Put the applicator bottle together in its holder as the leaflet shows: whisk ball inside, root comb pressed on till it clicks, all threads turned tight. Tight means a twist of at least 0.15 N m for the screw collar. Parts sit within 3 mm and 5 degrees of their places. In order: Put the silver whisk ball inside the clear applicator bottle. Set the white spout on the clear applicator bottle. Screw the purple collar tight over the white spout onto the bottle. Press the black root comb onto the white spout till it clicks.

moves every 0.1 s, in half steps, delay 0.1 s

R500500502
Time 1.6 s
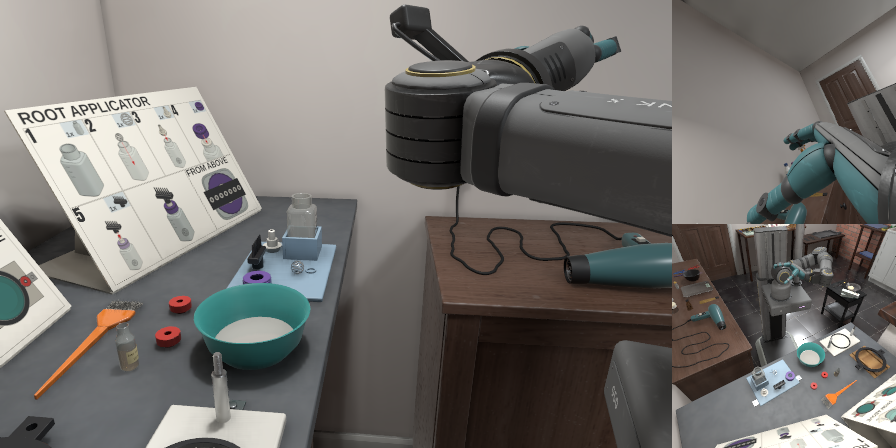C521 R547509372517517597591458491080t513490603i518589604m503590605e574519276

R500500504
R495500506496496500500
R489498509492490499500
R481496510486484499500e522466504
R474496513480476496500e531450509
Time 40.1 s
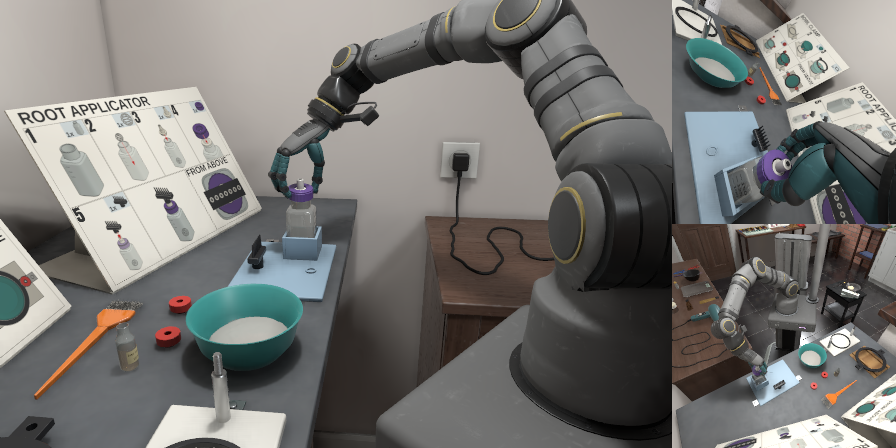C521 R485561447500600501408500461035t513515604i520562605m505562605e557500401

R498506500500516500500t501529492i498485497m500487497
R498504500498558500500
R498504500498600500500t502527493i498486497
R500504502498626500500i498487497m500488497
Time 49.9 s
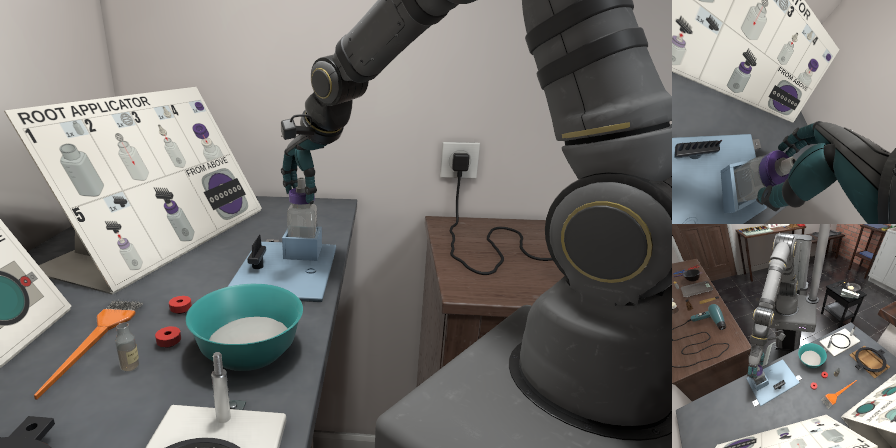C521 R486562447501600500437501578051t513508605i520571605m505571605e546480372

R500498504500394502500
R498496504498386504500
R498496504498378504500
R498496504496374504500
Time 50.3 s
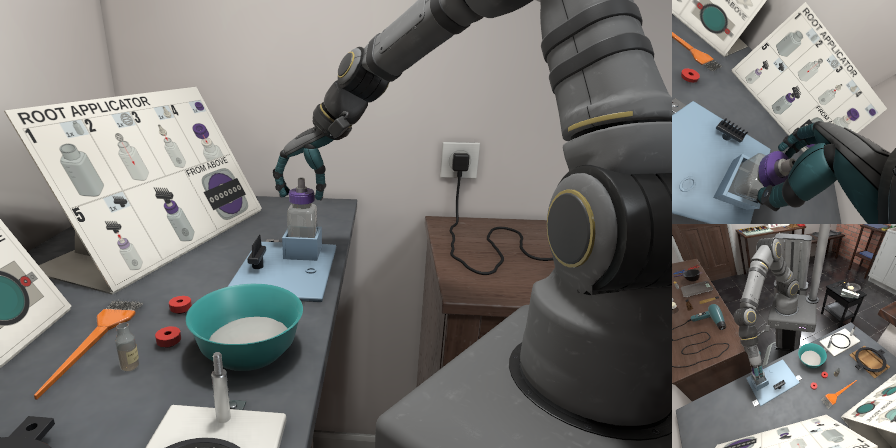C521 R486561447501600501402501521051t513508605i520571605m505571605e555485386

R500498504498372504500
R502500504498372502500
R502502502498394502500
R502502500498436500500
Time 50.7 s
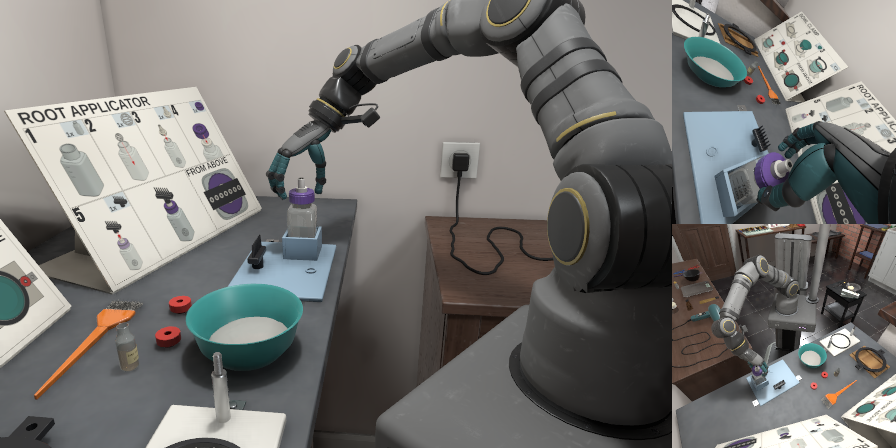C521 R485561447499600500415500447051t513508605i520571605m505571605e552502402

R502500498500474500500
hold
R502498500500500500500
hold
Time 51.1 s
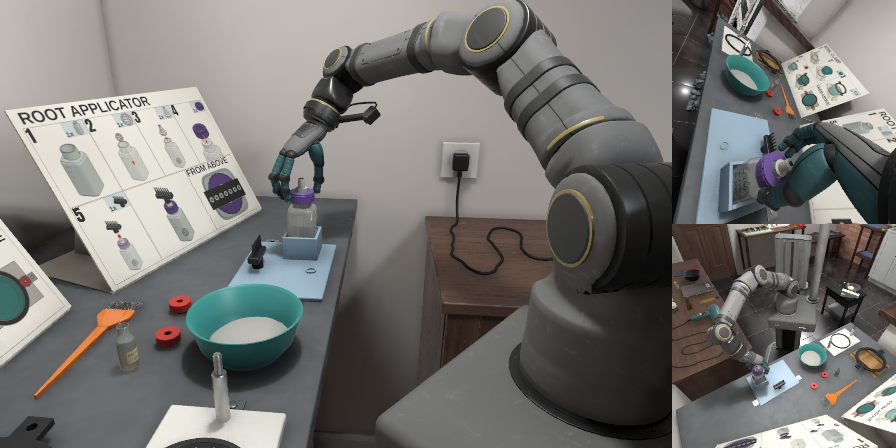C521 R486561447499600500422500437051t513508605i520571605m505571605e550505403

hold
R500500500
Rt500505500i500495500m500495500
hold
R502502502500502500500i500495500m500495500
Rt500504500i500495500m500495500
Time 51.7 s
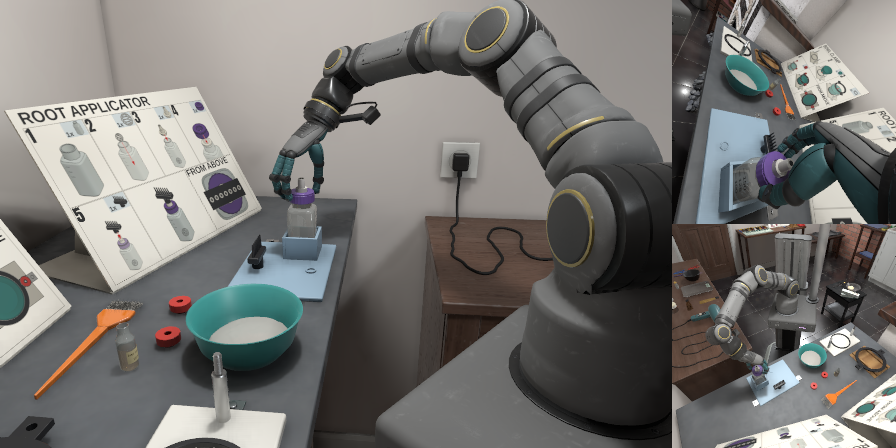C521 R486561447500600500422500438043t513511605i520567605m505567605e550505404

R502500502500504500500t500504500i500495500m500495500
R500500500t500501500i501500500m500495500
R500500500500522500500t500508499i500497500m500497499
R500502500500560500500t501517497i499493499m500493498
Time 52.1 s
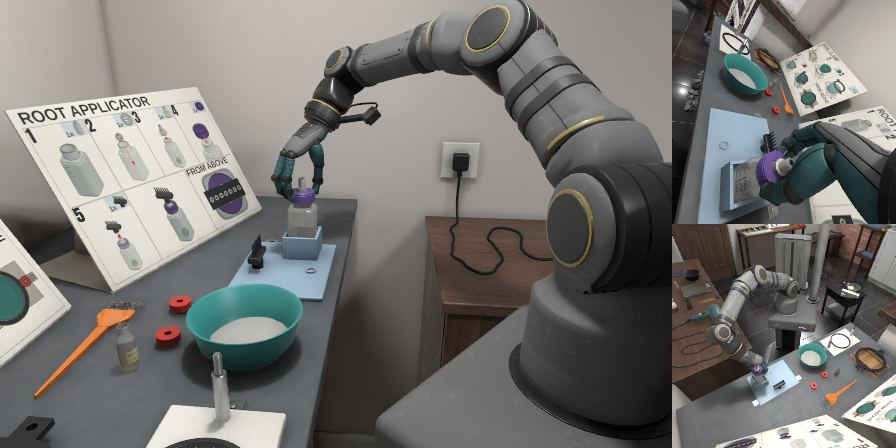C521 R486561447499600500420500439039t513512605i520565605m505563606e551504403

R500502500500600500500t501519496i499491498m500492497
R502504500500620500500t501516497
R502504500500626500500t502519496i499489498m500490497
R502506500500626500500t502522495i499488498m500489497
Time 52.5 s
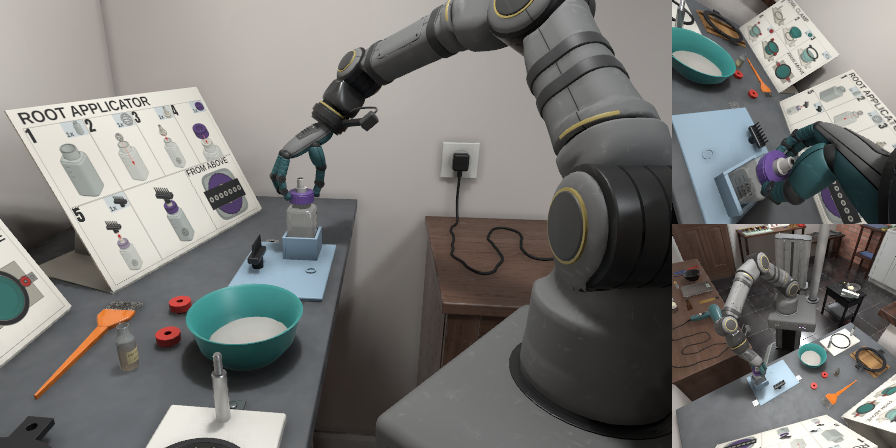C521 R486562447500600500400500493036t512515604i520564605m505563605e557489391

R502506500500626498500t503524494i498487498m500488497
R502506500500626498500t503525493m500487496
R500504500500626500500
R498502500500626500500i498486497
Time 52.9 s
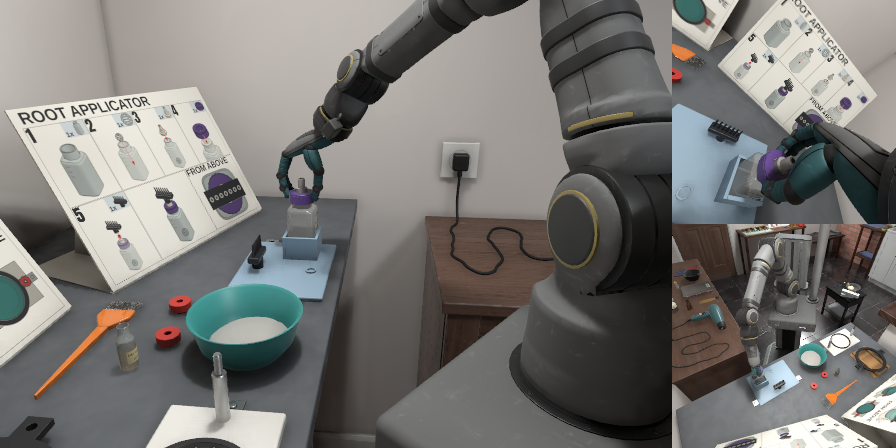C521 R486562447501600500424501565035t513515604i520564605m506563605e548480375

R498502500500626500500
R498500502500626498500
R500502502502626496500
R500502504502628496500
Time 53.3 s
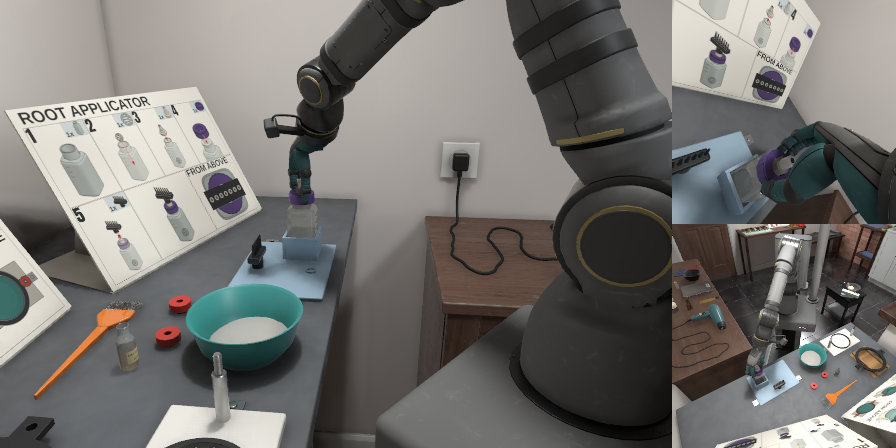C521 R486562447498600498491502600035t513515604i520564605m506563605e532483365

R500500502502628496500
R500500502500628496500
R498502500500626496500
R498502500500626498500
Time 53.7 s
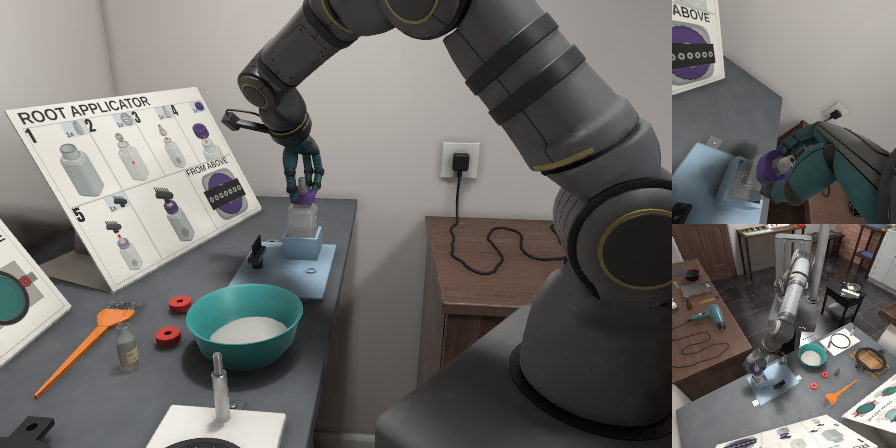C521 R486562448498600500564501577035t513515604i520563605m506563605e517495367

R498502500498606498500
R500502500498566498500
hold
R500500498
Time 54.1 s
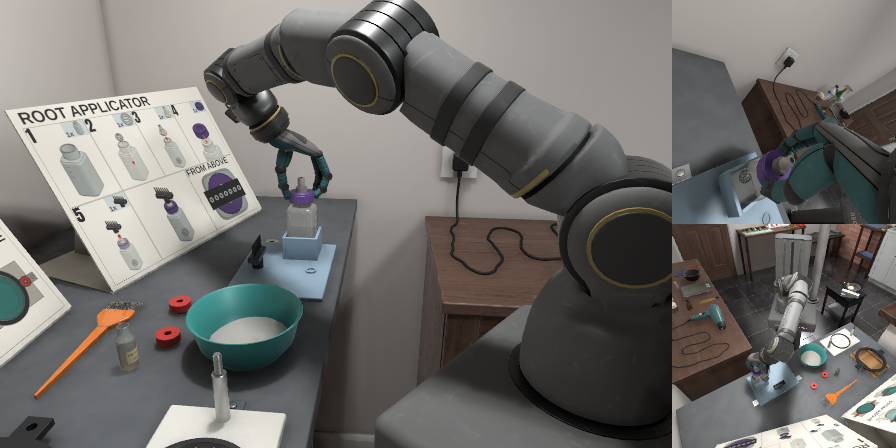C521 R486562448499600500595501530035t513515604i520563605m506563605e511508377

hold
Rt502519496i499490498m499491498
Rt501510498i500495499m500495499
Rt500501500i500499500m500499500
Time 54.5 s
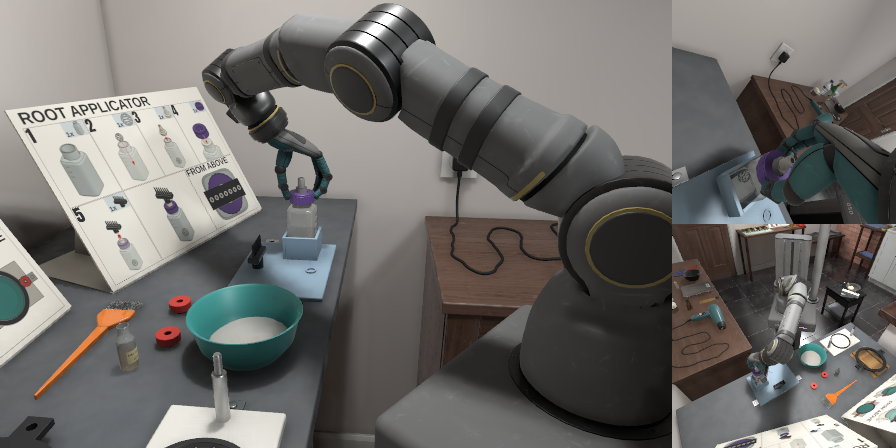C521 R486562447500600500596500529036t513515604i520563605m505563605e511508377

R500498502498498498500t500499500i500501500m501501500
Rt500499500i500502500m500501500
R500498502500480500500t500499500i500502500m500502500
R502498500500440500500t500498500i500503500m500503500
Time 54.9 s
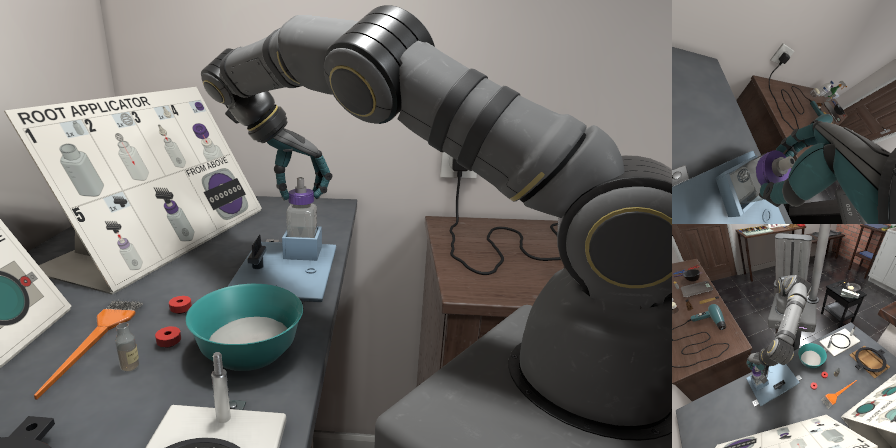C521 R486562448501600499595500530040t513512604i520565605m506564605e511508377

R502498500500402500500t500494500i500506500m500508500
R502498498500380500500t500495500i500505500m500506500
R502498498500374500500t500497500m500503500
R500500498500372502500
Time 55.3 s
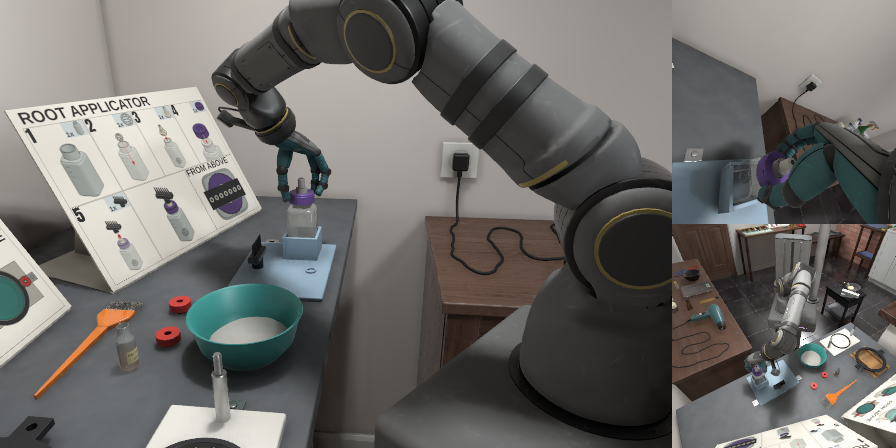C521 R486562448501600500564500577051t513507604i520571605m506571605e519492365

R500500500498372502500
R500502500498372502500
R500500500500378502500
R502500502500388502500
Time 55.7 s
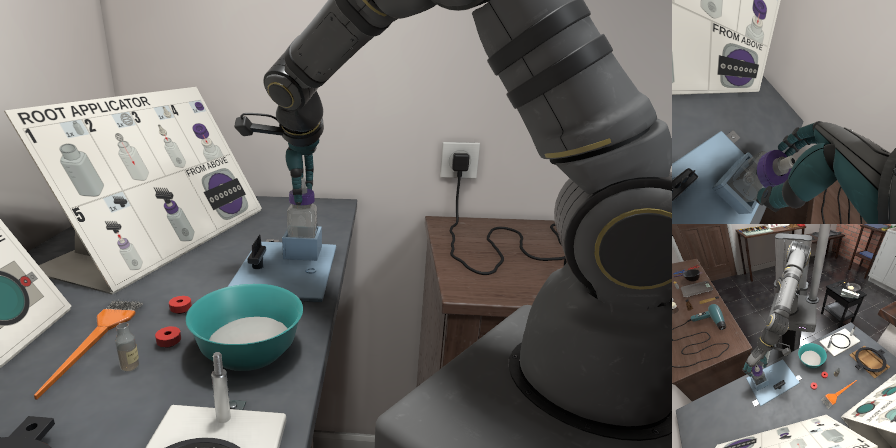C521 R486562447501600498490502599051t513507605i520571605m506571605e535481365

R502498504500398502500
R502498504500400502500
R502498504500400502500
R500498504498396504500
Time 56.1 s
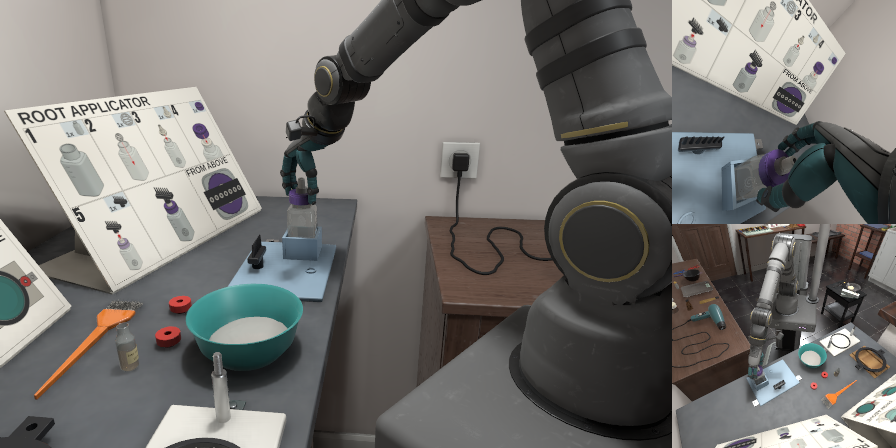C521 R486562447502600500432502573051t513507605i520571605m506571605e548480375

R498496504498388504500
R498496504496378504500
R500496504496374504500
R500498504496372504500
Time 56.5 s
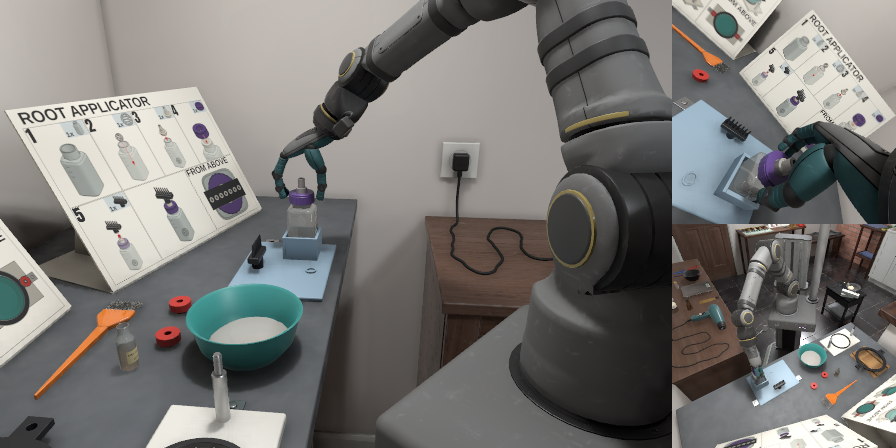C521 R486562447502600501401502512051t513507605i520571605m506571605e555488390

R502500502498372504500
R502502502498390502500
R502502500498430502500
R502502498498470500500
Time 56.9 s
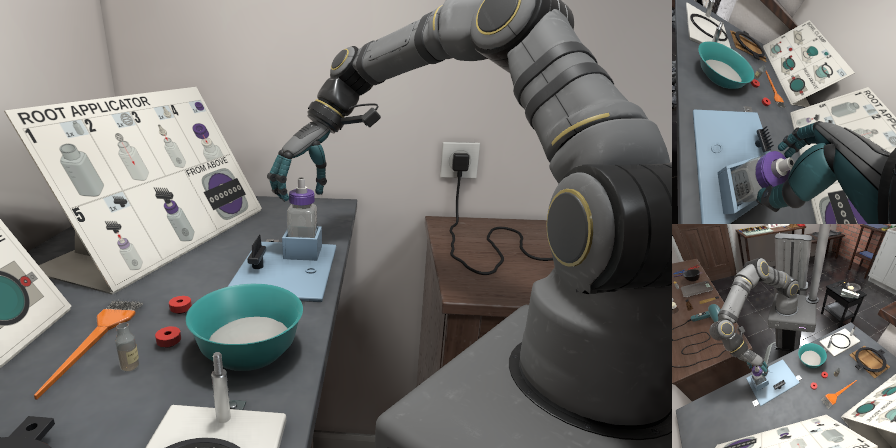C521 R486562448500600500418500443051t513507605i520571605m506571605e549504403

hold
hold
hold
Rt500505500i500495500m500496500
Rt500506500m500495500
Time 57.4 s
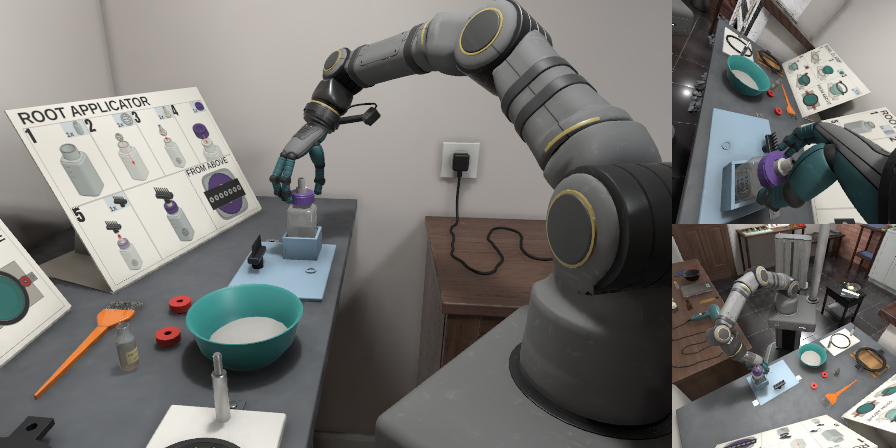C521 R486562447500600499422500437050t513508605i520570605m506570605e549505403

R500498500500502500500i500495500m500495500
Rt500505500i500495500m500495500
R500500500500504500500t500504500i500495500m500495500
Rt500499500i500495500m500499500
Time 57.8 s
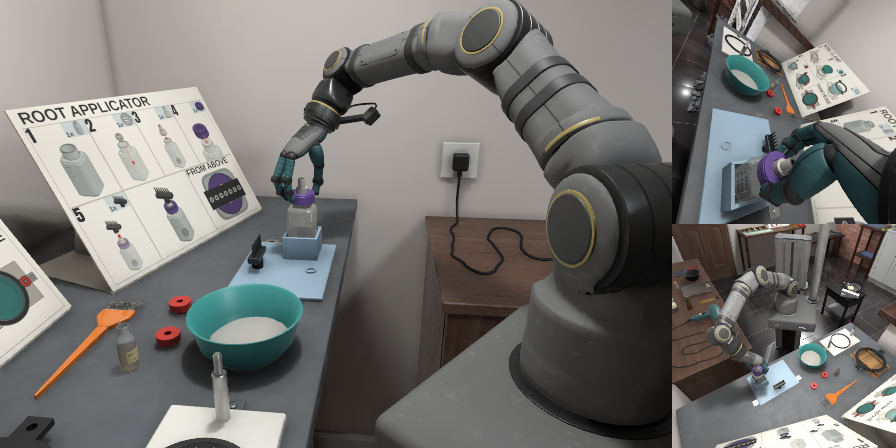C521 R486562447500600499422500438039t513513605i520564605m506565605e549505403

R500502500502520500500t501511498i499496499m500495498
R500502500502558500500t502526494i498490498m499489497
R500502500500598500500t503534489i498485496m499485495
R502504500500622500500t503531491
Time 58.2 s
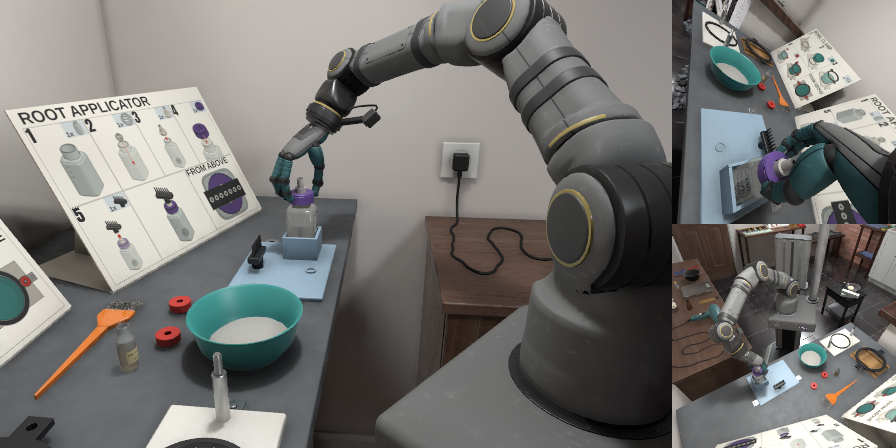C521 R486562447500600500407500463035t513515604i520563605m505564605e553497398

R502504500500628500500t503533489i498482496m500482495
R502506500500628498500t503536486i498481495m500481493
R502506502500628498500
R502506502500628498500t504536486
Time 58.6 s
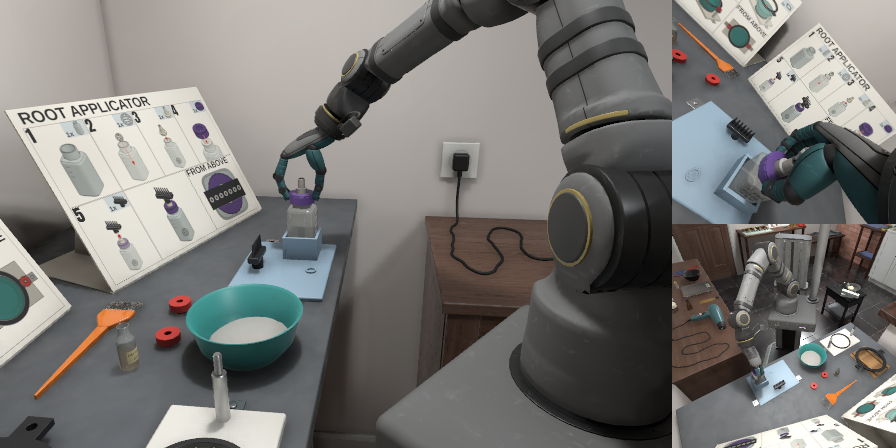C521 R486562447501600499409501540034t513516604i521562605m505564605e553483382

R502504502502628498500
R500502500502628500500
R500500500502628500500
R500502502502630498500
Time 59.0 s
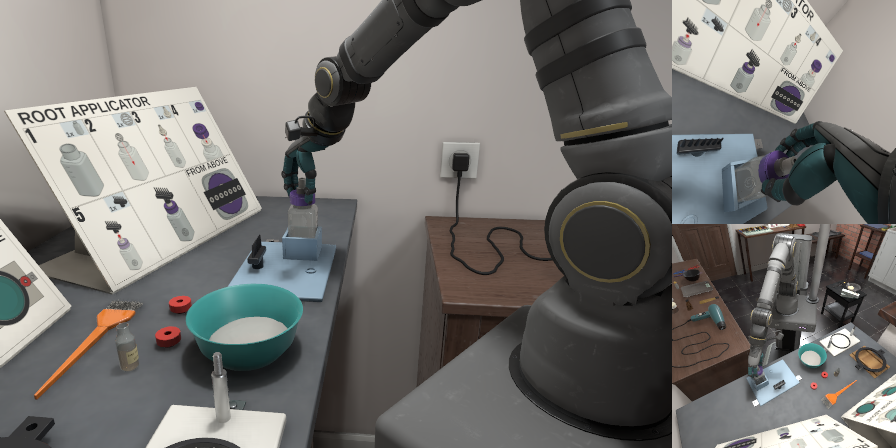C521 R486562447499600498464501593034t513516604i521563605m505564605e539480367

R502500504502614496500
R502500502503572494500
R502500502502532496500
hold
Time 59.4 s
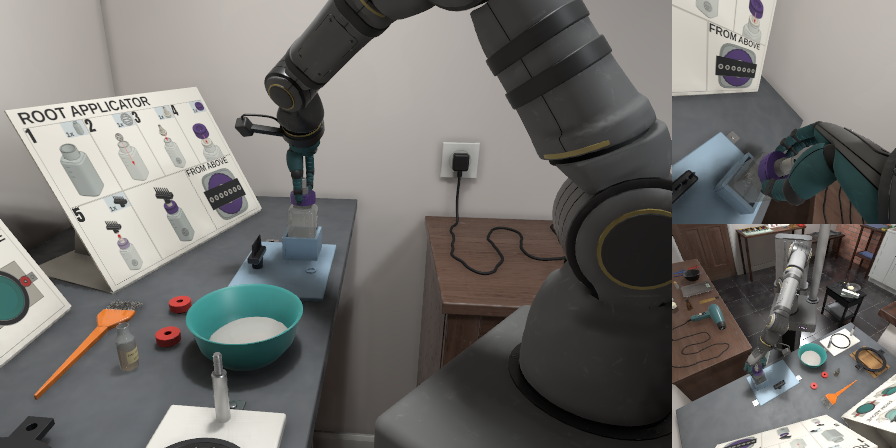C521 R486562447499600500514500599034t513516604i521562605m505564605e528484363

Rt503534487m499481494
R500502500t502527492i497486497m500485496
R500502500500504498500t502526492m500486496
R500502500500514498500t502529491i497485497m500484495
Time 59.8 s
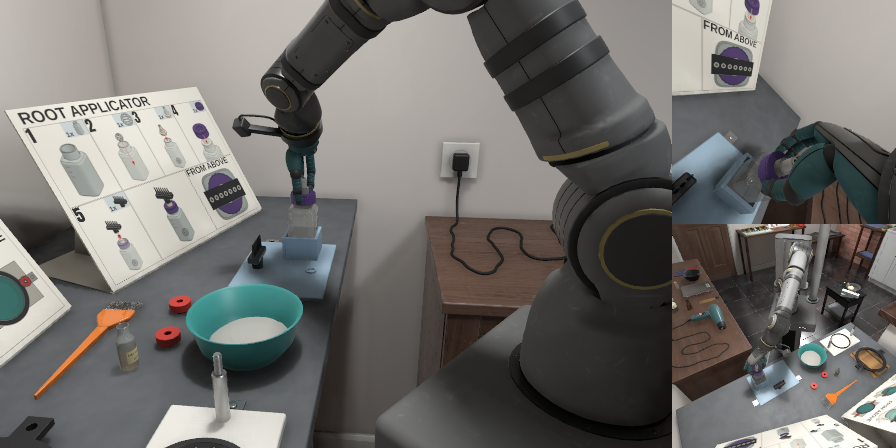C521 R486562447500600500515500599035t513516604i521563605m505564605e528485363

R500502502500526498500t503533488i498482495m499482494
R500502502500532498500t503536486i498480495m499480493
R500502500500534500500
R502502500500534500500
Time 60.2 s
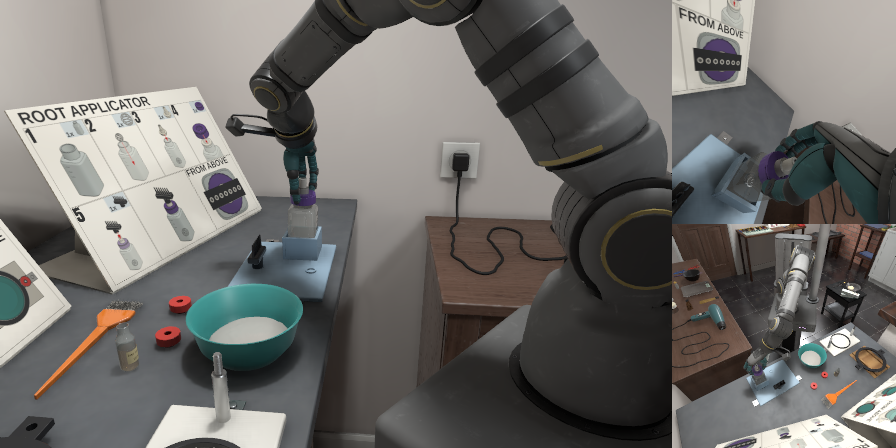C521 R486562447501600500532500595034t513516604i521562605m505564605e524487363

R502502500500534500500
R500502500500534498500
R500502500500534498500
R500502500500534500500
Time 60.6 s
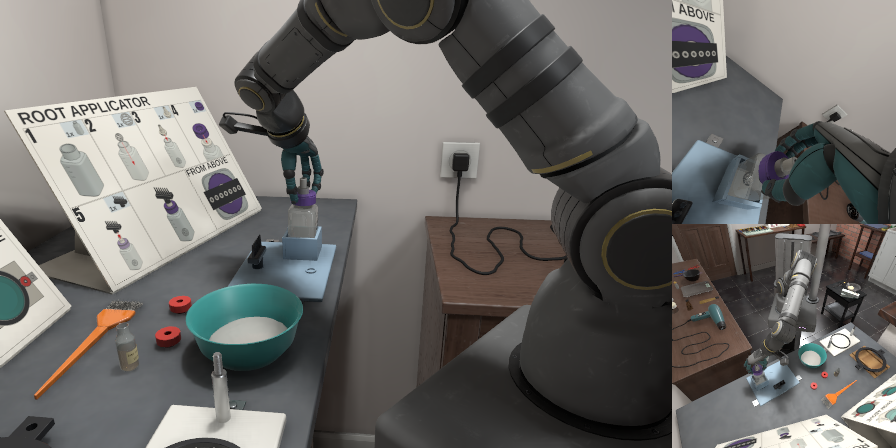C521 R486562447501600500551499586034t512516604i521562605m505564605e520491364

R502500500500534500500
R502500500500534500500
R502498502500534500500
R500498502500534500500
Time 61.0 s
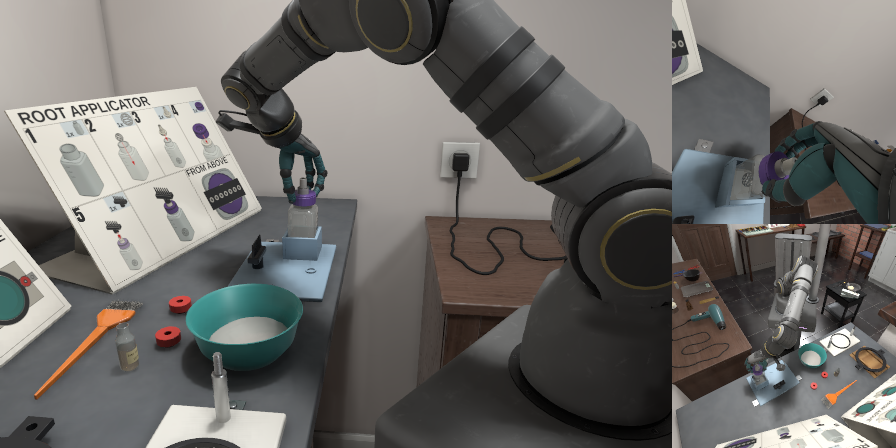C521 R486562447501600500568500574034t512516604i521562605m505564605e516495366

R500498502500534500500
R502498500500534500500t505533488i497484495m500482494
R502498500500534500500t508536486i496482495m500480493
R502500500500536500500
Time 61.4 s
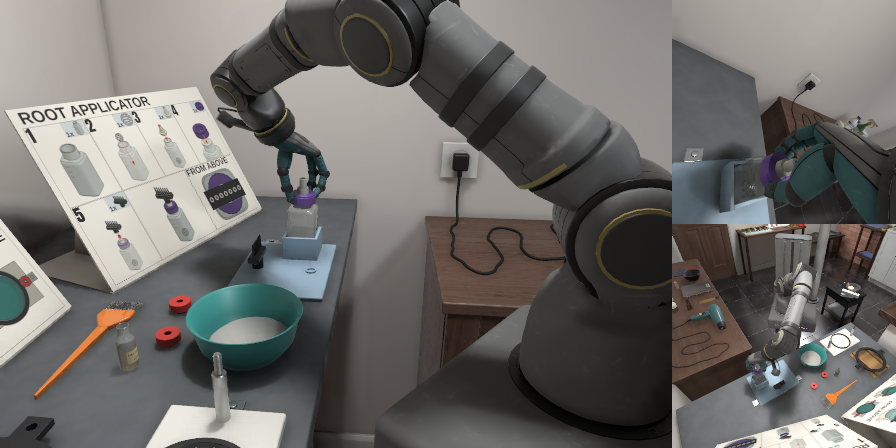C521 R486562447500600500581499558034t508516604i521561605m506564605e513500369

R502500500500532500500t510536486
R502500500498526500500
R502498498498518500500
R502500498500514500500
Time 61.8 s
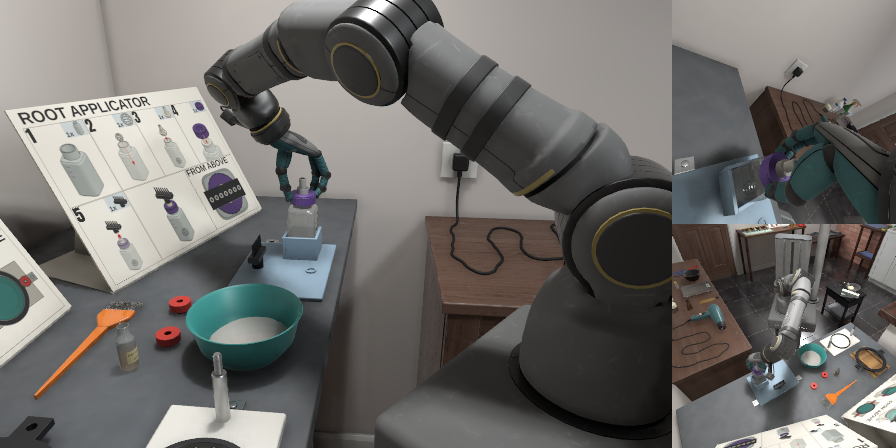C521 R486562447501600500590499544034t508516604i520561605m507564605e512504372

R502500498500512500500t512536486
R502498500500496500500
Rt514536486m498479492
hold
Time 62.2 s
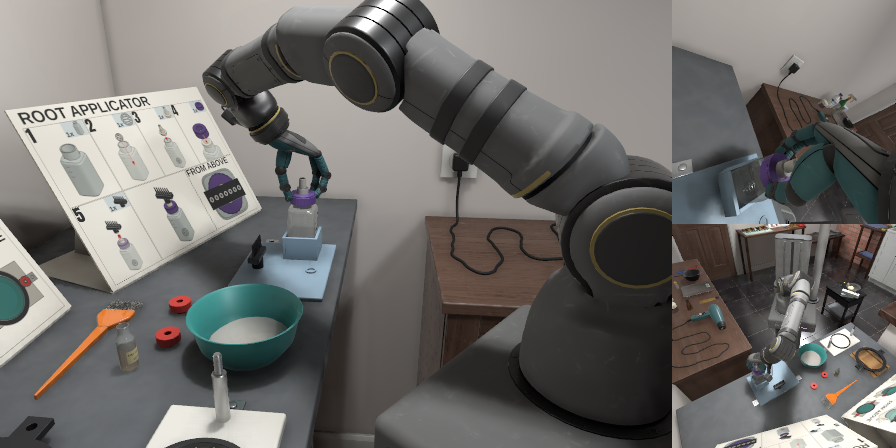C521 R486562447501600500589499545034t509516604i520561605m507564606e511504372

hold
hold
R502500500500514502500
R502500500500526502500
R502500500500536502500
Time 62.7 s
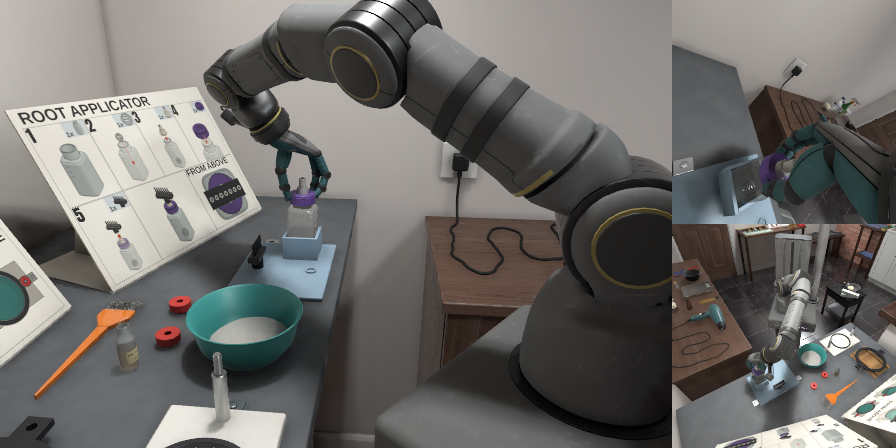C521 R486562448500600500591500542034t511515604i520561605m507564605e511505374

R502500498500536500500
R502500498500536500500t513537485
R500500498500536500500t507535485i498485495
R500500496498534500500t499529488m498480492
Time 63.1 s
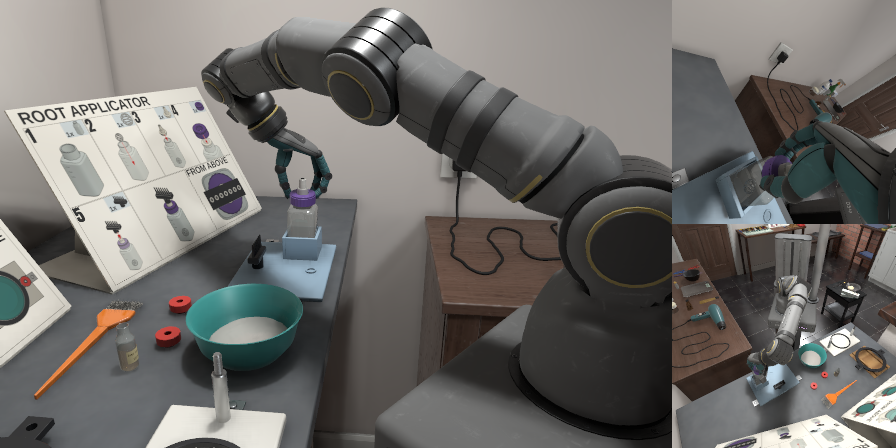C521 R486562448500600501597500522019t525527602i519556604m506561605e511512379

R497498492498530502500t492520491i499485495m498481493
R497500492498520502500t493508498m499486496
Rt493508498i499488497m499486496
Rt493509496i499487496m499485495
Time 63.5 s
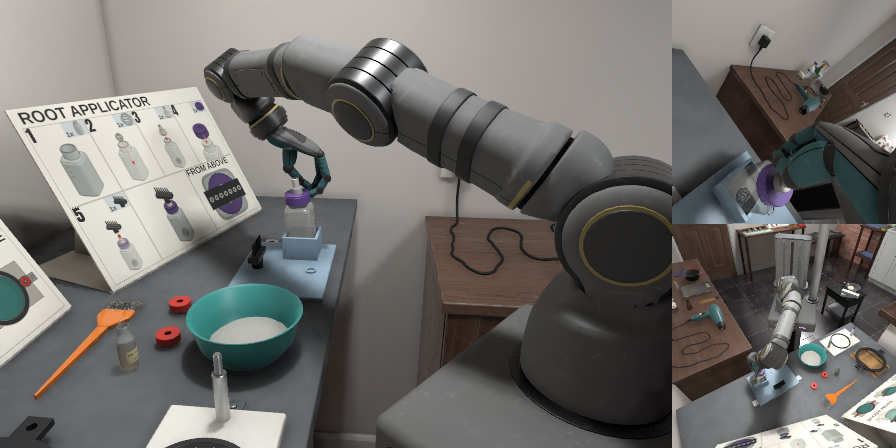C521 R487562448500600500600500506000t524546595i518548603m506551603e512516384

R491502493t493511494i499486495m499484493
Rt494512493i499485494m499484493
Rm498484493
Rt493512493i499485493m496484493
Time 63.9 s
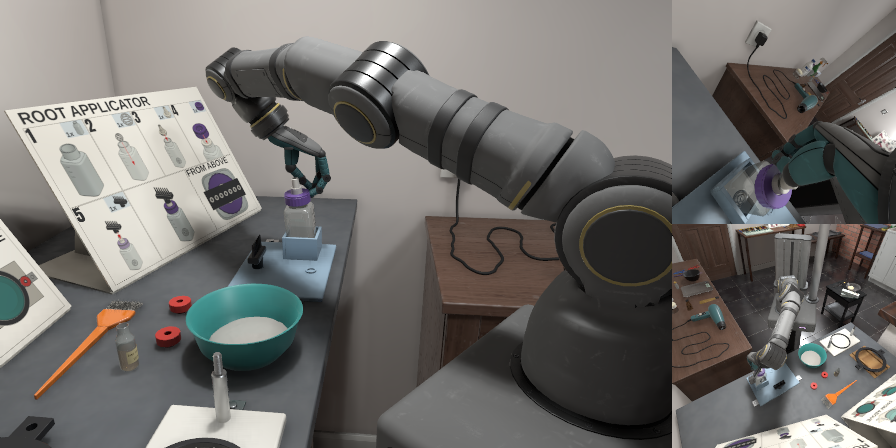C521 R488562448500600500600500505000t524547596i518547604m509549604e512516384

R498500500500500500500t493513493i498484493m495483492
Rt493513492i497485494
Rt490514490i494488495m500483491
Rt490516489i493488496m498484492
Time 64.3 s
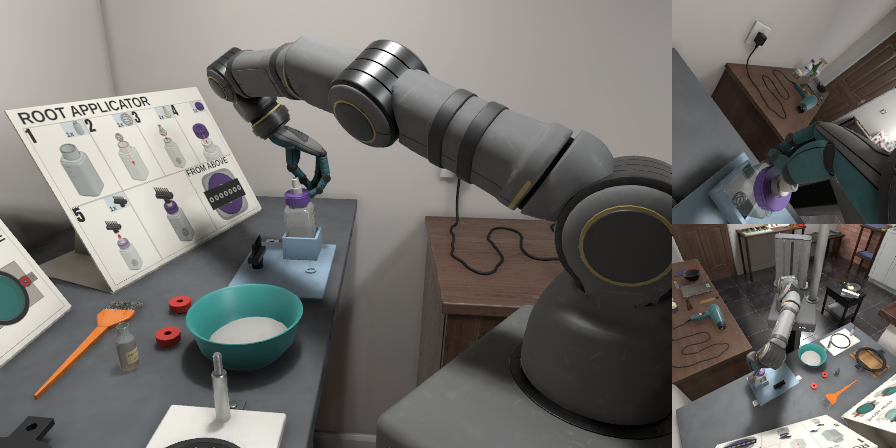C521 R488561448501600500600499505000t529545597i522544604m507546604e512516384

Rt492514489i495487495
R492500499t494508494i500489496m499487493
R494498499t494499500i503494498m500491496
R500496502t494492503i503498500m501494498
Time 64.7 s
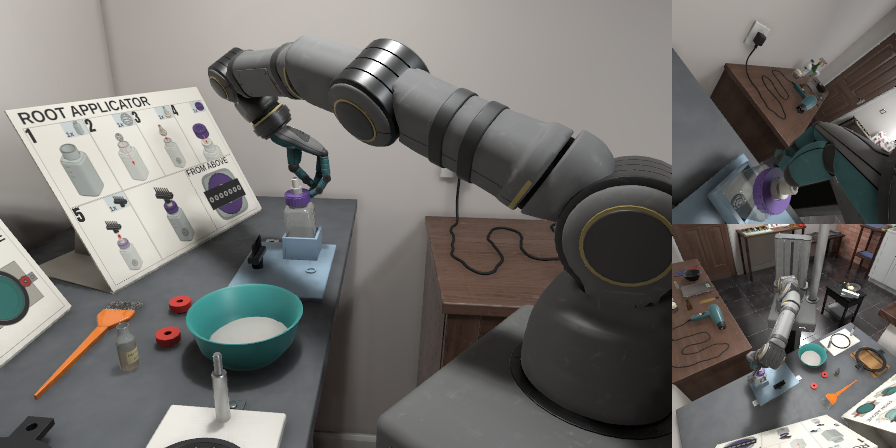C521 R489561449501600500600499505000t522548595i514544604m503545604e512516384

R504490502t493487505i503502501m502498499
R508480505t492485505i502504502m501499499
R507468507
R509458507500496500500t492488504i501504502
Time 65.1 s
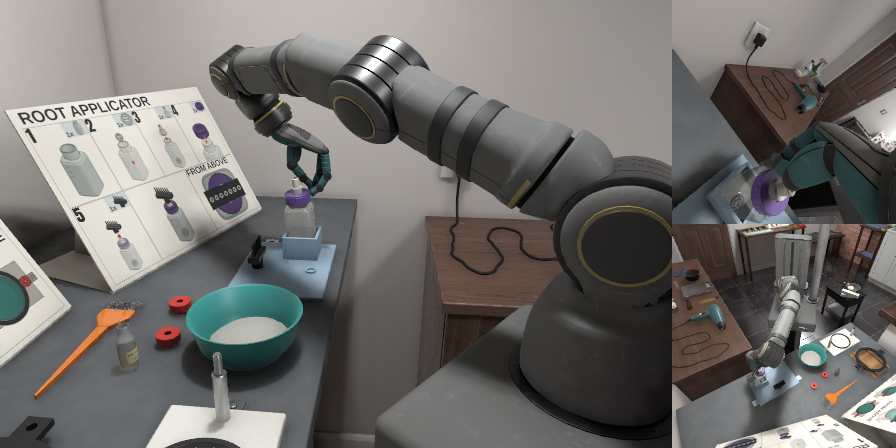C521 R489559449500600500600500505000t520538599i517546606m506545604e513514384

R508452505500486500500t497504499i500496499m499497499
R506454503500478500500t498493502i501500500m500502501
R504470500500482500500t498495503i501496499m500498502
R502486500t498495503
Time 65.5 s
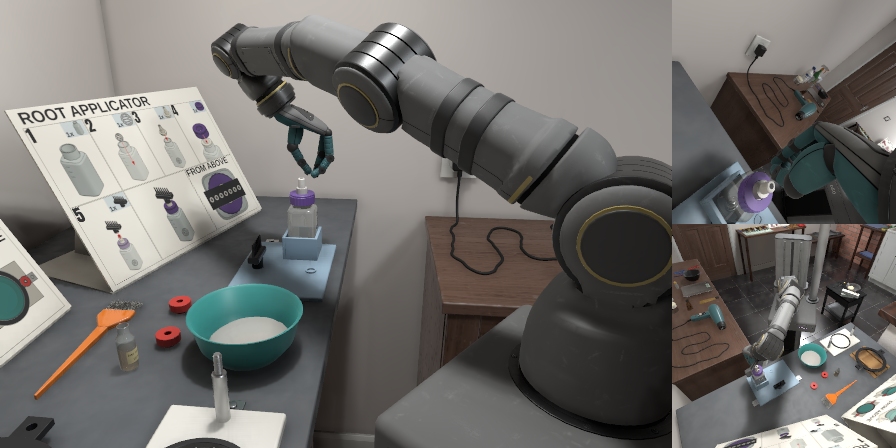C521 R490551450500600500599500514002t515531601i518546606m505545604e514510382

hold
Rt499501501i501498500
Rt500502501
hold
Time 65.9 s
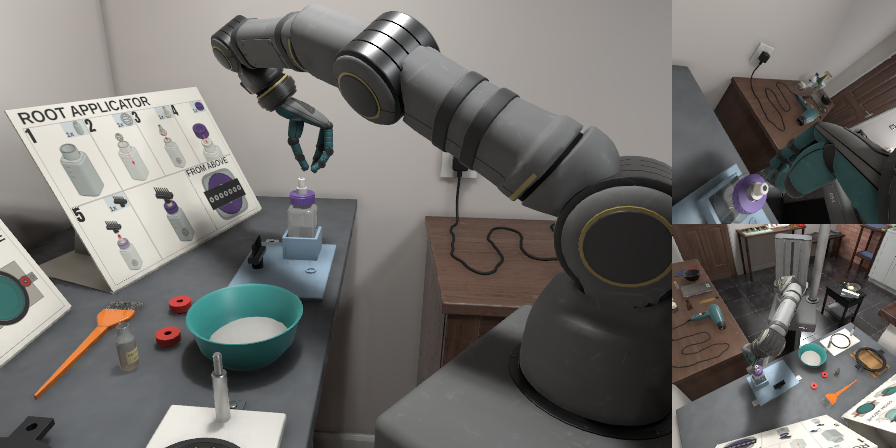C521 R490551450500600500599500516002t513528604i519544606m505542606e514509382

Rt500504501i500498500
R502500502t499504501
Rt499505500
Rt500506499i500499500m500498499
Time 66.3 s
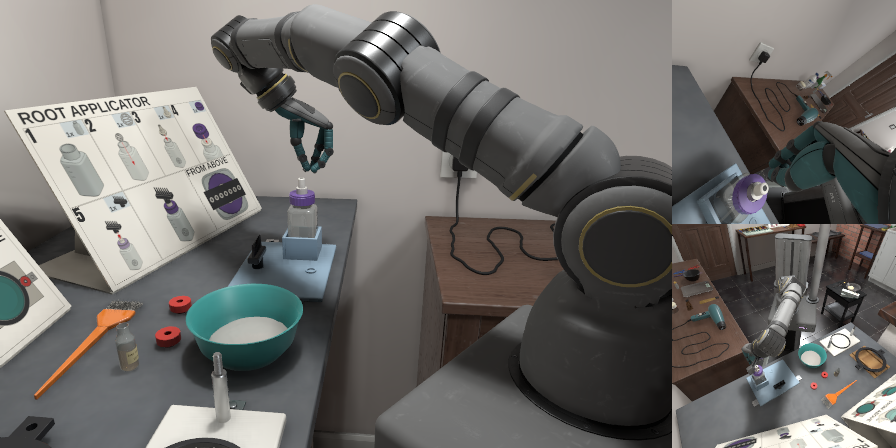C521 R490551450500600500599500515000t513532605i520541605m505542606e514509382

Rt502518493i498492497m499492496
Rt504527486i496486494m498487492
Rt502516492i498492496m499492495
Rt501507497i499496498m500497498
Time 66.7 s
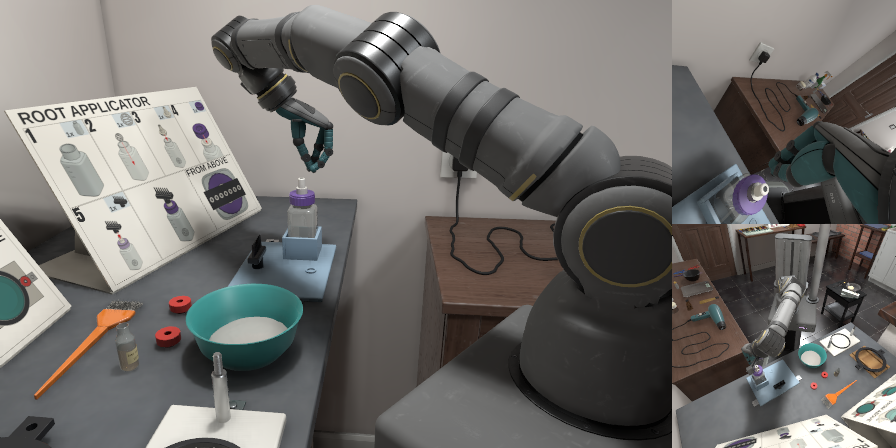C521 R490551450500600500599500515000t513538603i520540605m505539604e514509382

Rt500499500i499500500m500501500
Ri499500500
R502498502500484500500t500498500i500501501m499503501
R502498502500460500500t500492500i501508501m500509501
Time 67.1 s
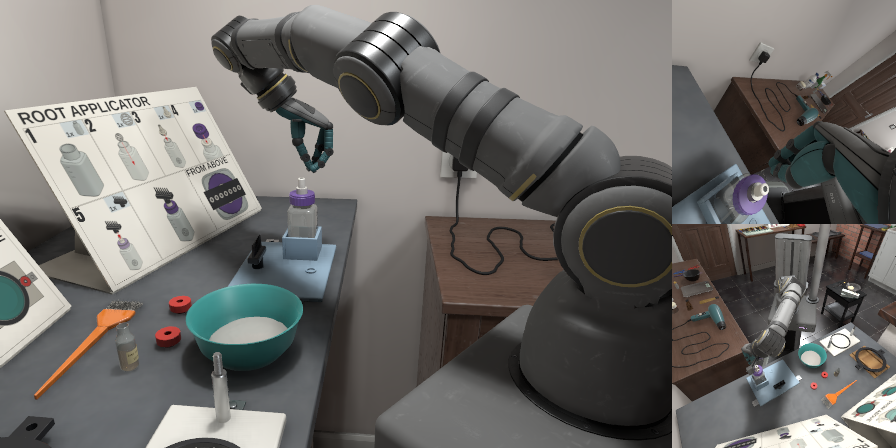C521 R490551450500600500599500516000t513536604i520542606m505541605e514509381

R502498500500430500500t500487500i501509500m500515501
R502498498500404502500t499487500i501514500m500514500
R502498498500390502500i500511499
R502500498500384500500
